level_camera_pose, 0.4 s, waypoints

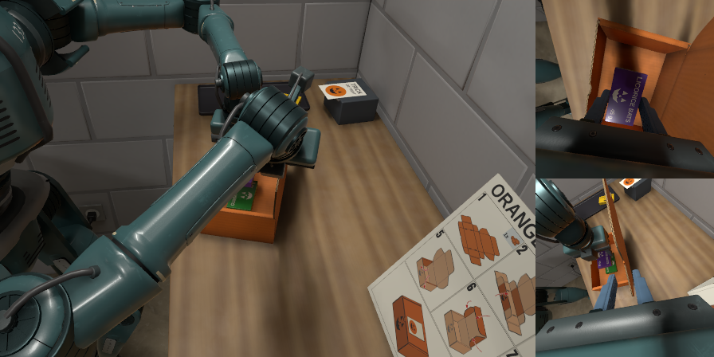R 35 415 535, 9 74 66, 98 4 -17, 28. L -29 559 690, 2 99 13, 99 0 -15, 51. Base. Camera 660, 3 65 76, 100 -4 0
R509604384509574566598504483028 L493640423502599513599500485051 B500500500

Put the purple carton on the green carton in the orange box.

L493647423502599513599500485046
